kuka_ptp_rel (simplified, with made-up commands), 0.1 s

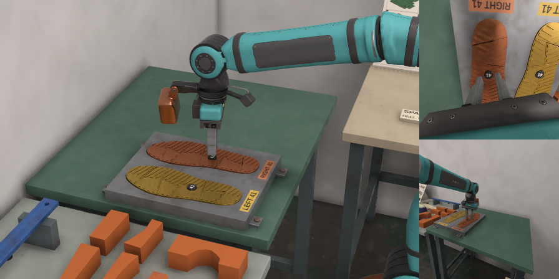R joints -6 -8 113 4 76 -16, 555 70 62, -2 7 -100, -37 93 7, 27. Camera -86 1304 930, 40 -76 -52, -89 -46 -1

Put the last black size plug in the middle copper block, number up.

PTP_REL {A1 -0.25, A2 -0.64, A3 -1.18, A4 -0.64, A5 1.72, A6 0.50}
GRIP(66.9)
